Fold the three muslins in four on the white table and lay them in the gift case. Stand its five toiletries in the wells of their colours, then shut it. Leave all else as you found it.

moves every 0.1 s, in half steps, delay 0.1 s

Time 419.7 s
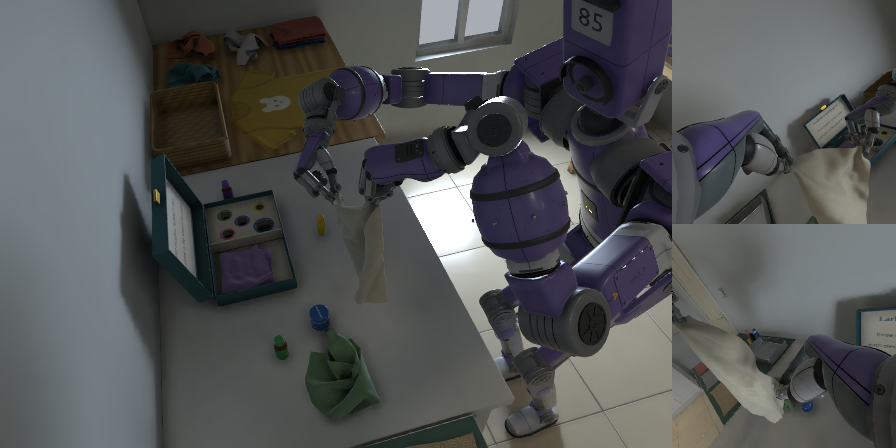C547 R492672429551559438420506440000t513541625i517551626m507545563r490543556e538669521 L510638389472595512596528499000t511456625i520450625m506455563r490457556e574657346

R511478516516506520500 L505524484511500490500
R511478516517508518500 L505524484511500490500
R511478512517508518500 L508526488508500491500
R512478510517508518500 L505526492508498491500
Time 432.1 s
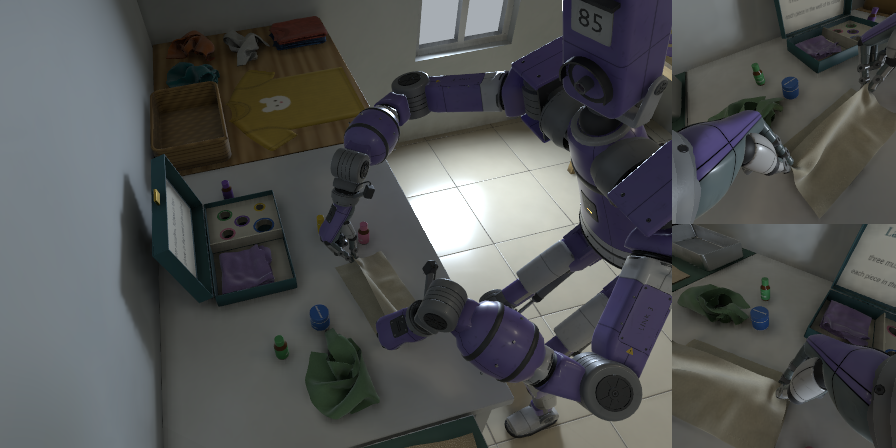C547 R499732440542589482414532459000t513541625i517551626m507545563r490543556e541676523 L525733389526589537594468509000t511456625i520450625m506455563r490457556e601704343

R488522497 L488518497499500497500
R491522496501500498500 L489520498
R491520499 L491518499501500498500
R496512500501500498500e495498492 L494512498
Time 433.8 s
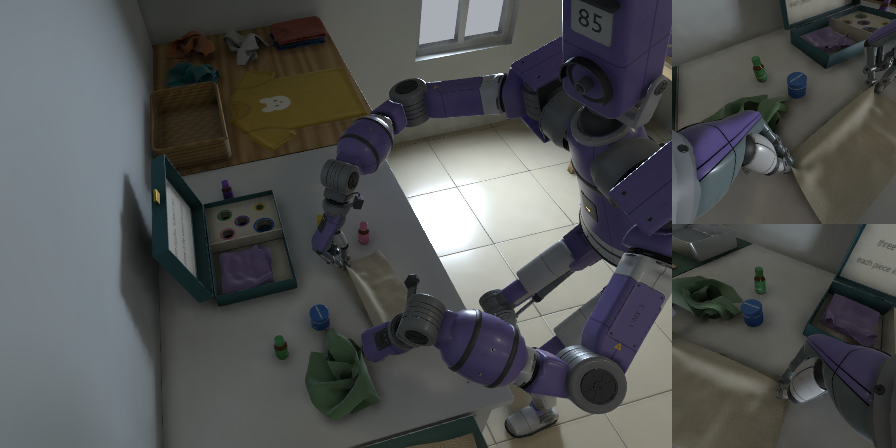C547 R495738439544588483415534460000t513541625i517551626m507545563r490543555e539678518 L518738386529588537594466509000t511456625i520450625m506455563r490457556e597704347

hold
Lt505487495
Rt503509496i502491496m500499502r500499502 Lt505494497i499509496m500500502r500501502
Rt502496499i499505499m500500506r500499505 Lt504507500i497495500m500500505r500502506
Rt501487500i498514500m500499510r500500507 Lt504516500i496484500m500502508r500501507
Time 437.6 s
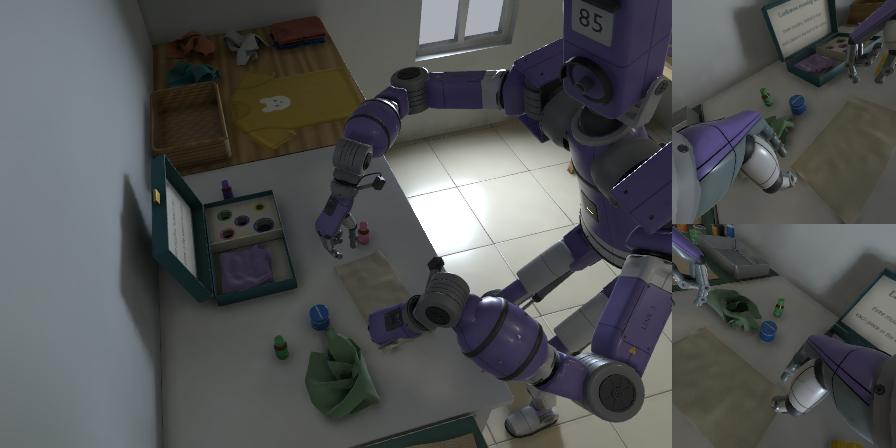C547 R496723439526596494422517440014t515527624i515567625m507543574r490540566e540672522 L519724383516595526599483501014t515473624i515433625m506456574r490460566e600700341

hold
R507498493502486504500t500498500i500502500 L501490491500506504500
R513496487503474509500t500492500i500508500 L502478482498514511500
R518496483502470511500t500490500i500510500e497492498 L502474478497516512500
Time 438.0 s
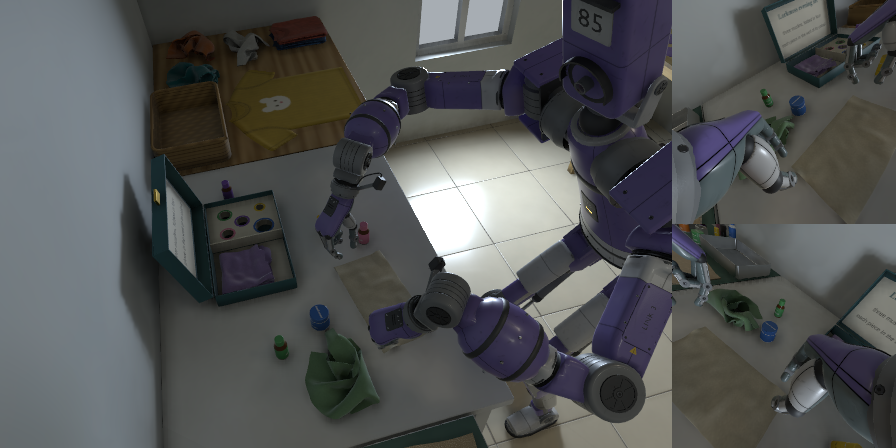C547 R497723438525597495424517437014t515526624i515567625m507543574r490540566e539672522 L519723382515596525599484499014t515473624i515433625m506456574r490460566e600700340

R518496483502470511500 L501474479497514512500e512482482
R517496485502468511500 L503474481498514511500
R517498485502468511500 L503476481498514511500
R517500485502470511500 L502480482495514511500
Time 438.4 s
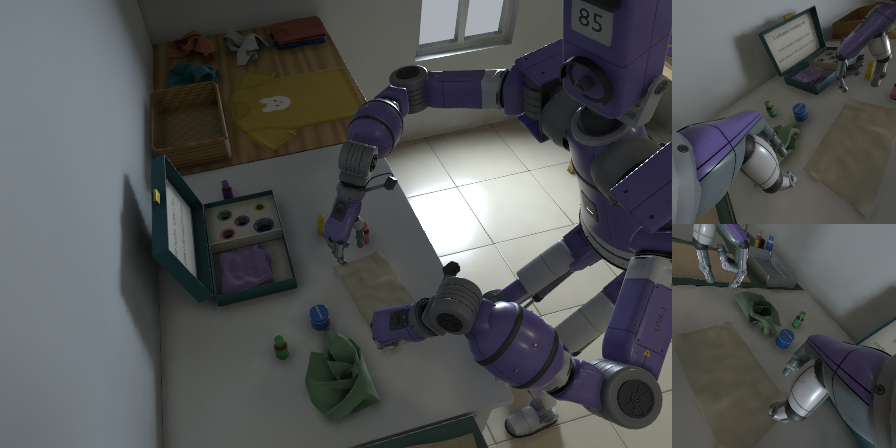C547 R500722435516599503440512421029t515517624i515577625m507543574r490540566e539671521 L520717377509597522599493488014t515473624i515433625m506456574r490460566e603696336

R518500483502470511500 L502480482495516511500
R518500483502470511500 L504480483497516512500
R517500485502470511500 L504480483498514511500
R517498485502470511500 L503482485498514511500
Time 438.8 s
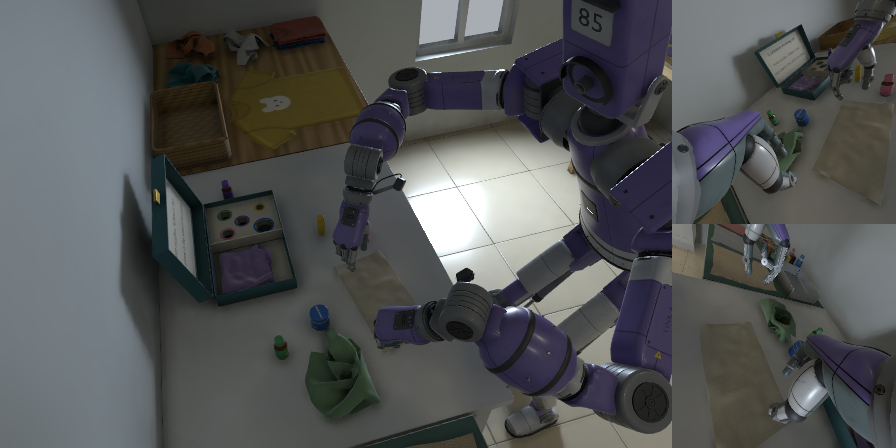C547 R504722432506600507459509409029t515516624i515577625m507543574r490540566e538671519 L520712373503598518597502476014t515473624i515433625m506456574r490460566e606694334

R517500485502470511500 L503482485497514512500
R518502483501470510500 L503482485497514512500
R521504483498470511500 L501484487498512511500
R521510483496470509500 L501484487498512511500
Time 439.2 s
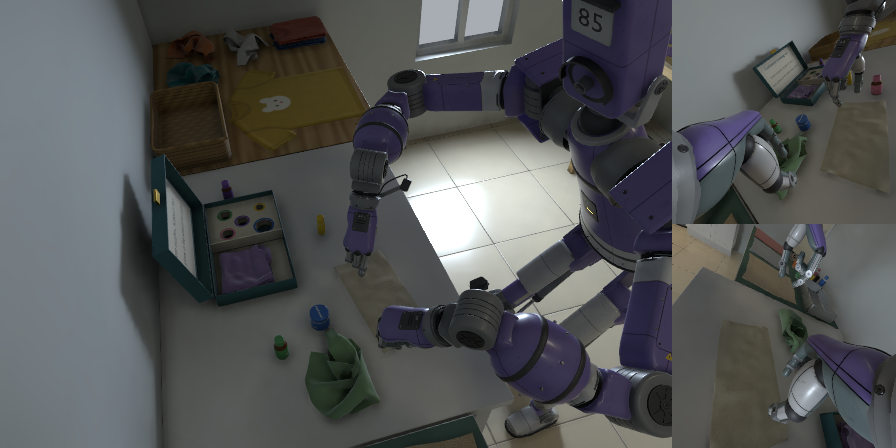C547 R507722428496600509480508402029t515516624i515577625m507543574r490540566e537672517 L520708370496599516593509466014t515473624i515433625m506456574r490460566e609693331

R522514481495470508500 L503484485498512511500
R520518480495470508500 L501486487499510509500
R520520480493468510500e499508494 L501486487499510509500
R521524483493468510500 L503486488498512511500
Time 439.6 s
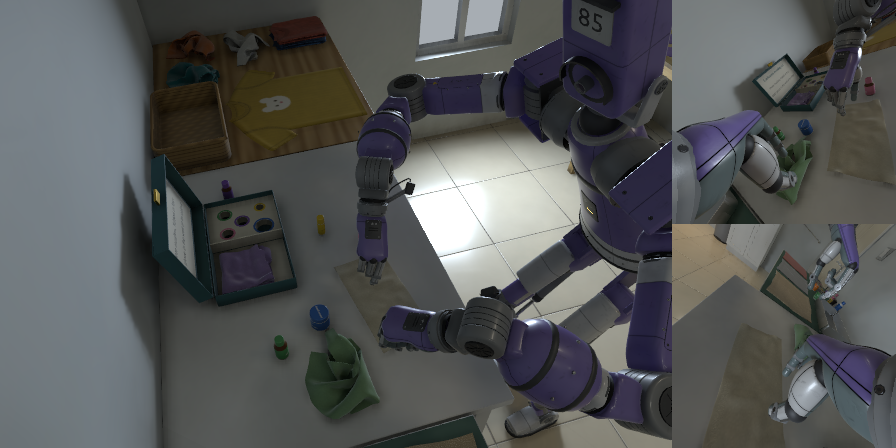C547 R512725424487599503503504400029t515516624i515577625m507543574r490540566e538675516 L521705367489598515589516458014t515473624i515433625m506456574r490460566e611692330

R520524484495470508500 L502486489498512511500
R516524486496470509500 L501488491498512511500
R511524490496470509500 L502494494498510511500
R506522494496476507500 L502496497499508509500
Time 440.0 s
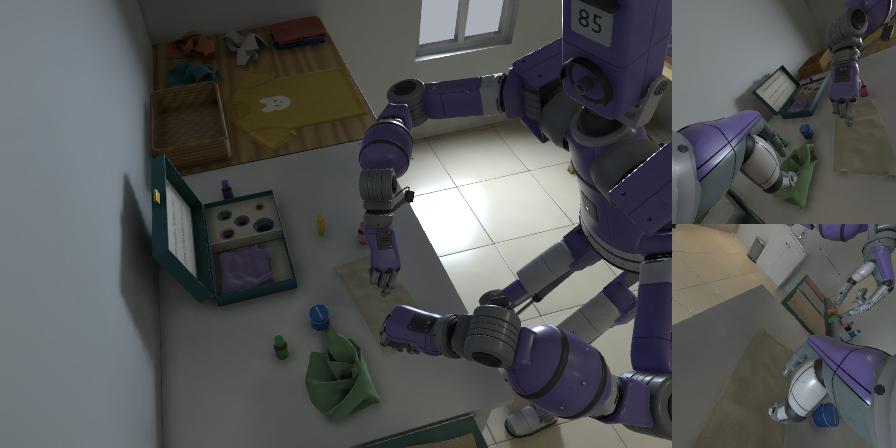C547 R515730420480598495527501404029t515516624i515577625m507543574r490540566e538677515 L521702364483597514583522449014t515473624i515433625m506456574r490460566e613691329

R504518498496482507500 L501498498498506506500
R503516499498490503500
R500516500 L500500500500502500500
R498516499
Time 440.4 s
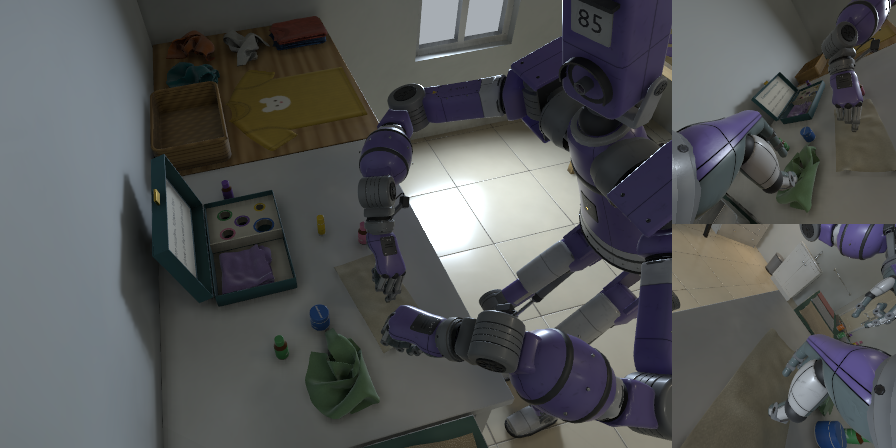C547 R516735419476597490540500408029t515516624i515577625m507543574r490540566e538680514 L521701364478597514580526445014t515473624i515433625m506456574r490460566e615691329

R499516502500500500500
R501516503
R500514500
R500514500
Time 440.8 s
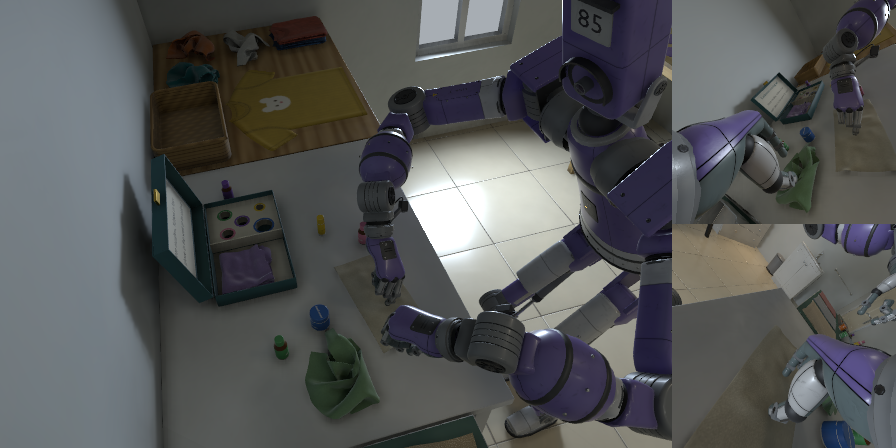C547 R516738419476597490540500409029t515516624i515577625m507543574r490540566e539682514 L521701364479597515579526445014t515473624i515433625m506456574r490460566e614691329

R500514500
hold
hold
Rt500504500i500497500
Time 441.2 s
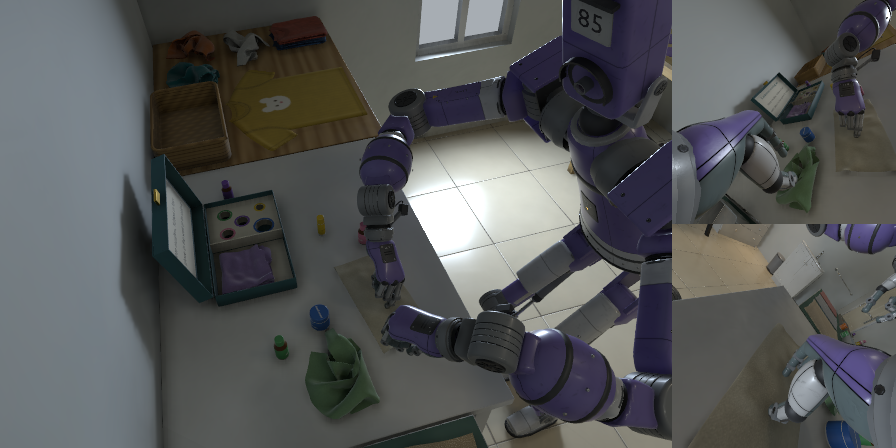C547 R516740419476597490540500408029t515516624i515577625m507543574r490540566e539683514 L521701364479597515579526445014t515473624i515433625m506456574r490460566e614691329

Rt500510500i500492500
Rt501503500i501498500
Rt501507499i501494499m500500499r500500499
Rt501511498i501489498m500500497r500500497
hold
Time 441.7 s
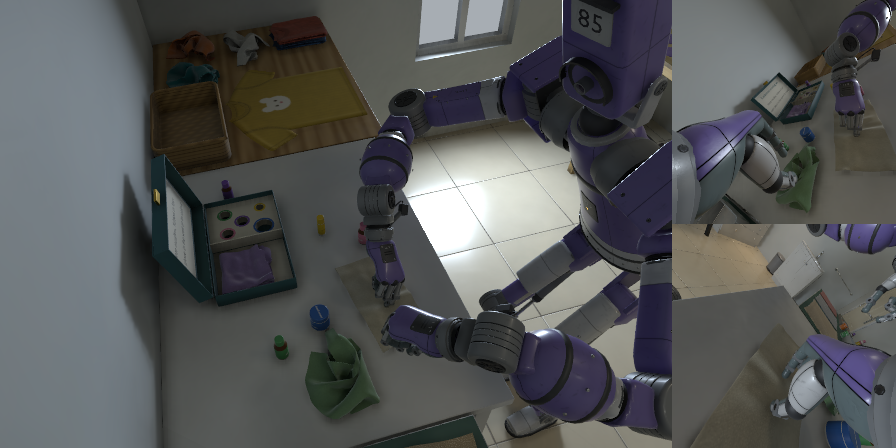C547 R516740419476597490540500408021t514522624i515573625m507543574r490540566e539683514 L521701364479597515579526445014t515473624i515433625m506456574r490460566e614691329

Ri501493499m500500497r500500497
R500502500t501505499i501495499m500500497r500500497
Rt501504499m500500497
Ri500496500m500500497r500500497
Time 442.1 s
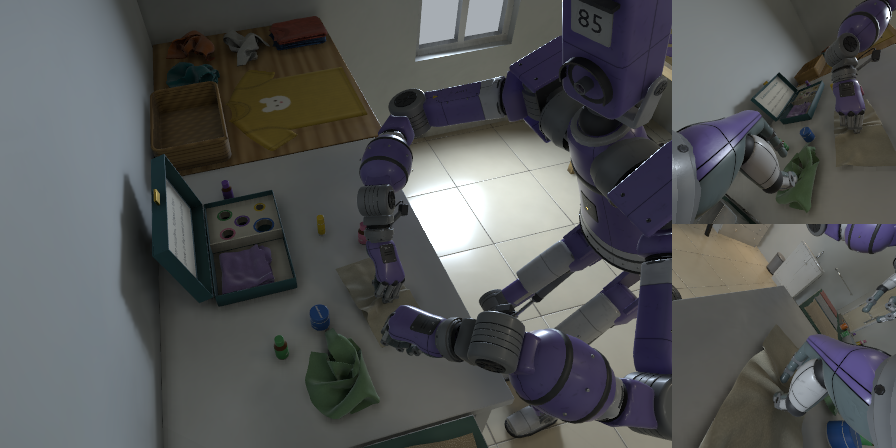C547 R516741419476597490540500408005t515533623i516562624m507543570r490540562e539683514 L521701364479597515579526445014t515473624i515433625m506456574r490460566e614691329

Rt500503500i500497500m500500497
Ri500497500m500500497r500501497
Rm500500497
Rt500499501i500500501m500501498r500501499
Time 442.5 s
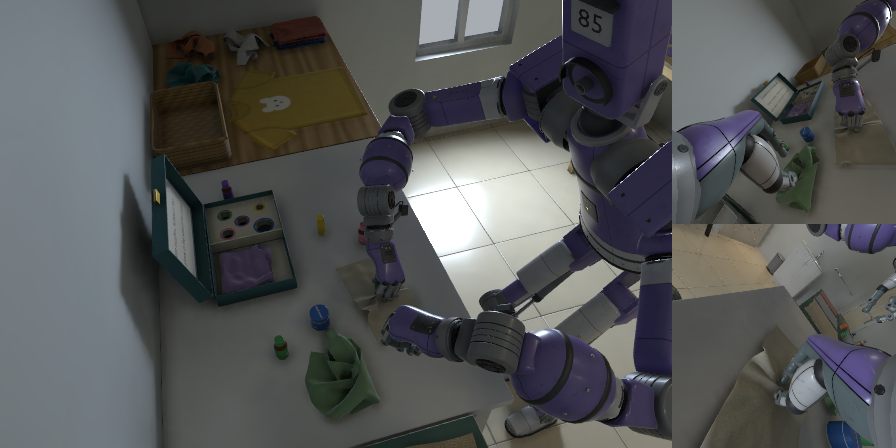C547 R516741419476597490540500408000t516536622i516559624m507544566r490541558e539683514 L521701364479597515579526445014t515473624i515433625m506456574r490460566e614691329

Rt500498501i500501501m500501500r500501500
Ri499502501m499500502r500501502
Rm499500503r500500503
Rt500498501i499503501m500500504r500499503
R500496500m500500504r500499503
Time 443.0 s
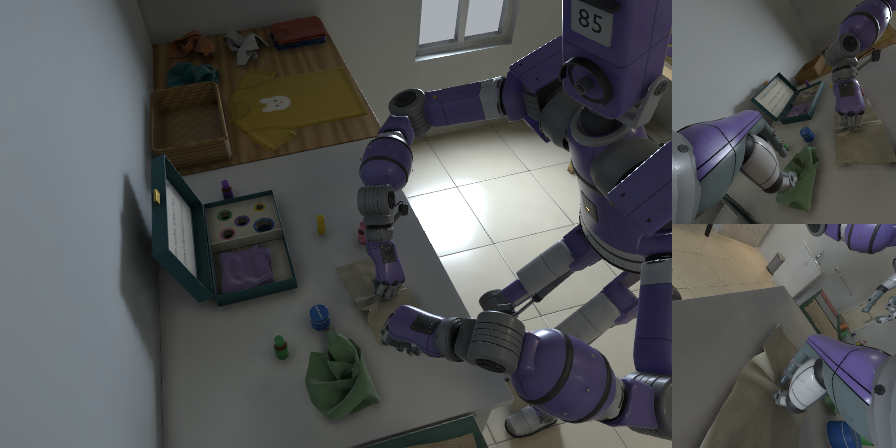C547 R516741419476597490540500408001t515535623i516558624m506544566r490542559e539683514 L521701364479597515579526445014t515473624i515433625m506456574r490460566e614691329

R500490500m500500504r500499503
R497486501
R499486502498500499500t500494500i500505500m500499504r500499504
R497488505496500500500
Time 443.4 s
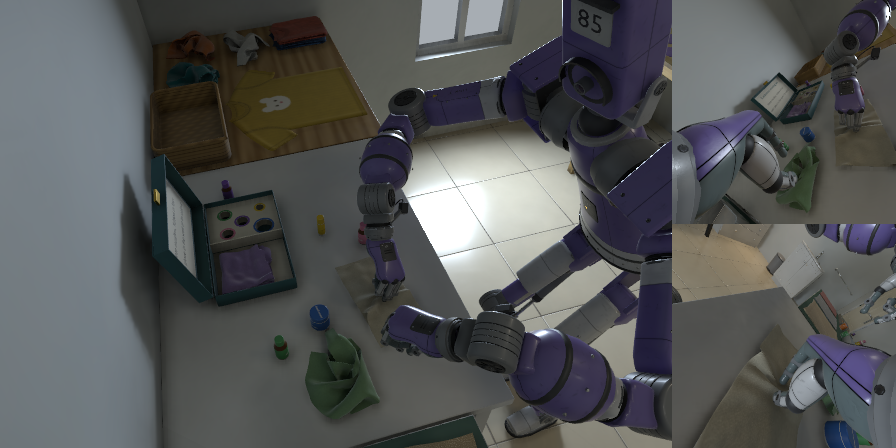C547 R516739419476597490540500408004t515533624i515561625m506544571r490541563e539683514 L521701364479597515579526445014t515473624i515433625m506456574r490460566e614691329

R493492510496500500500m500500502
R497496508m500501501
hold
hold
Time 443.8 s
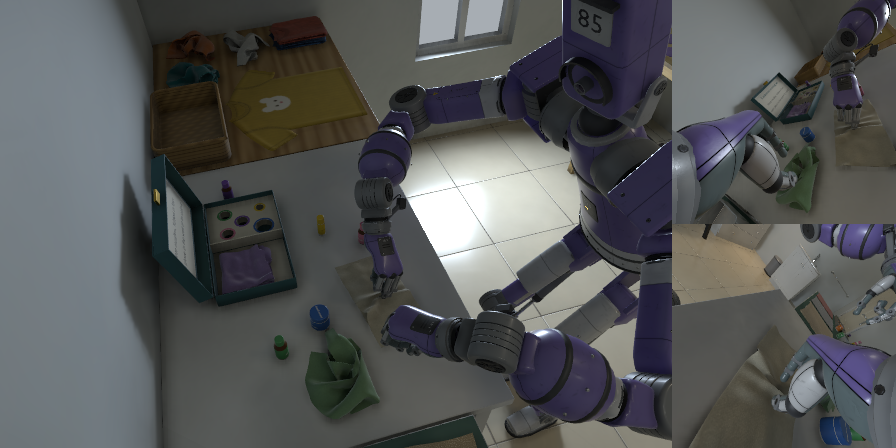C547 R516737421477596487540498409012t515528624i516566625m506543574r490540566e540682516 L521701364479597515579526445014t515473624i515433625m506456574r490460566e614691329

hold
Rt500493500i500507500
Rt500489500i500511500
hold
hold
